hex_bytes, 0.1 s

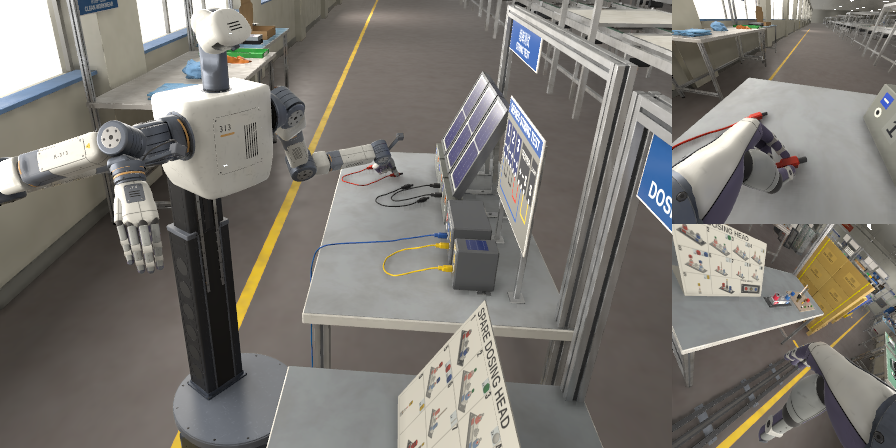R -362 537 943, 0 100 0, 40 0 -92, 96, tips 15 -12 123, 21 106 124, 4 106 125, -13 107 122, -28 104 102. L 245 838 2121, 56 79 25, 41 0 -91, 2, tips 15 -34 124, 16 -59 125, 7 -44 68, -10 -40 60, -21 -40 54. Base. Camera 863, 0 45 89, 100 0 0

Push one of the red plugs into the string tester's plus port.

80080080080080080000080080080080080080080080080080080080080080080085781A754800800800FFF800800800800800800800800800800800800800800800800800800
